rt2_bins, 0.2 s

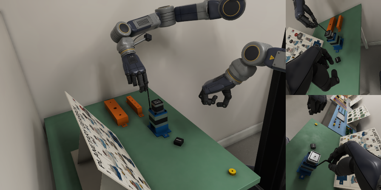R 527 -206 205, -7 5 -100, 12 99 4, 0, tips 15 40 124, 24 55 125, 6 55 125, -10 43 57, -21 41 52. L 358 17 172, 0 0 -100, -58 82 0, 7, tips 17 -32 106, 18 -63 108, 7 -43 74, -10 -40 66, -21 -39 59. Base. Camera 845 538 607, -35 -81 -47, -90 44 -9

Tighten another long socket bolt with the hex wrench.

0 129 128 127 127 127 133 255 128 128 128 128 128 128 128 128 128 128 128 128 128 128 128 128 128 128 128 128 128 237 128 128 128 128 128 128 128 128 128 128 128 128 128 128 128 128 128 128
